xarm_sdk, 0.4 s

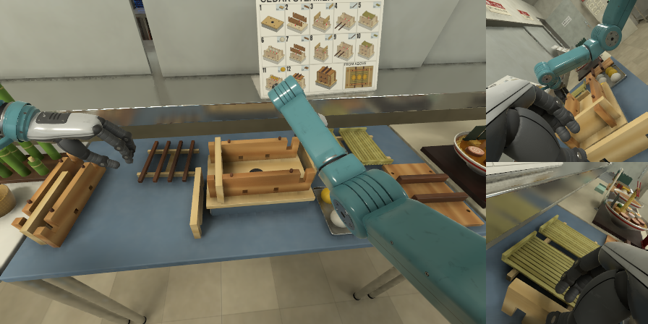R 680 -256 86, 26 0 -97, 0 -100 0, 23, tips 15 28 124, 24 66 125, 6 66 125. L 502 212 207, 8 -40 -91, -18 90 -40, 18, tips 15 -30 124, 24 -63 126, 7 -64 125. Base. Head -5 45. Camera 177 -8 497, 71 -7 -70, -9 -100 0
right.set_servo_cartesian([679.7, -256.4, 86.3, 179.9, -15.0, -0.1])
right.set_gripper_position(201)
right.move_thumb(15.2, 27.9, 124.4)
right.move_index(23.6, 65.7, 124.9)
right.move_middle(6.0, 65.5, 125.5)
left.set_servo_cartesian([502.1, 212.3, 206.5, -156.2, 0.1, -168.9])
left.set_gripper_position(163)
left.move_thumb(14.7, -30.1, 124.4)
left.move_index(23.7, -63.4, 125.8)
left.move_middle(6.6, -63.6, 125.2)
base.move(0.0, 0.0, 0.0)
head.move(-5.4, 44.6)

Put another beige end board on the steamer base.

right.set_servo_cartesian([679.7, -256.4, 61.4, 179.9, -15.1, -0.1])
right.move_thumb(15.2, 27.4, 124.5)
right.move_index(23.6, 66.1, 124.7)
right.move_middle(6.1, 65.8, 125.5)
left.set_servo_cartesian([502.0, 212.4, 206.6, -156.1, 0.1, -168.9])
left.move_thumb(14.9, -29.4, 124.4)
left.move_index(23.7, -63.7, 125.8)
left.move_middle(6.6, -62.9, 125.1)
base.move(0.0, 0.1, 0.0)
head.move(-5.5, 44.6)
